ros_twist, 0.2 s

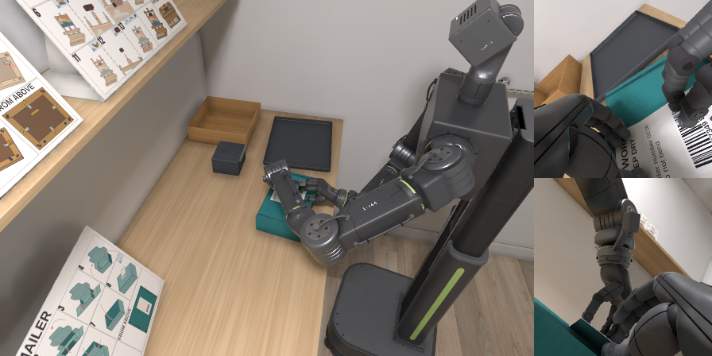R 427 80 901, 89 15 -42, 42 7 91, 22, tips 13 20 104, 18 54 105, 3 55 105, -11 53 101, -23 55 92. L 507 85 887, 0 -1 -100, -37 93 -1, 33, tips 13 -17 104, 17 -63 105, 3 -62 105, -11 -64 102, -23 -65 92. Base. Camera 212 898 1763, 28 -67 -69, -92 -40 1

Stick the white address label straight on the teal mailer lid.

right_twist: {linear: {x: 0.000, y: 0.000, z: 0.000}, angular: {x: 0.00, y: 0.00, z: 0.00}}
right_gripper: {position: 0.025}
right_thumb: {thumb_x: 0.000, thumb_y: 0.000, thumb_z: 0.000}
right_index: {index_x: 0.000, index_y: 0.000, index_z: 0.000}
right_middle: {middle_x: 0.000, middle_y: 0.000, middle_z: 0.000}
right_ring: {ring_x: 0.000, ring_y: 0.000, ring_z: 0.000}
right_little: {little_x: 0.000, little_y: 0.000, little_z: 0.000}
left_twist: {linear: {x: 0.000, y: 0.000, z: 0.000}, angular: {x: 0.00, y: 0.00, z: 0.00}}
left_gripper: {position: 0.035}
left_thumb: {thumb_x: -0.002, thumb_y: 0.007, thumb_z: 0.007}
left_index: {index_x: 0.000, index_y: 0.000, index_z: 0.000}
left_middle: {middle_x: 0.000, middle_y: -0.006, middle_z: 0.001}
left_ring: {ring_x: 0.000, ring_y: 0.000, ring_z: 0.000}
left_little: {little_x: 0.000, little_y: 0.000, little_z: 0.000}
cmd_vel: {linear: {x: 0.000, y: 0.000}, angular: {z: 0.00}}
